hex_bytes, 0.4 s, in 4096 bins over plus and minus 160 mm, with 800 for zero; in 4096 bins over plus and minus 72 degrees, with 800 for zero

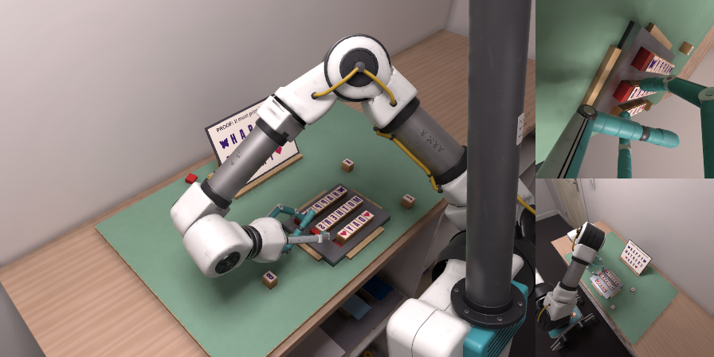R 89 734 656, 60 54 58, 40 -84 36, 58, tips 0 53 154, 23 13 200, -23 13 200. Base. Camera 780, 0 66 75, 100 0 0

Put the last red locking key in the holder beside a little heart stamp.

B358536E18828657B2AA6800800800800800800800800800800800800
